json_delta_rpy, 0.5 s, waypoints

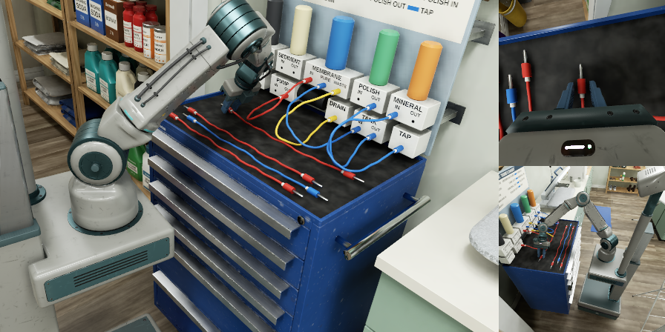R 547 226 15, -2 50 -86, 100 3 0, 29. Base. Camera -207 -839 588, 54 67 -51, 81 -58 8

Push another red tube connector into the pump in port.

{"arm": {"position": {"x": -0.2, "y": -0.6, "z": 0.9}, "grip": 0.00}, "base": {"forward": 0.1, "left": 0.0, "turn_left": 0.0}}
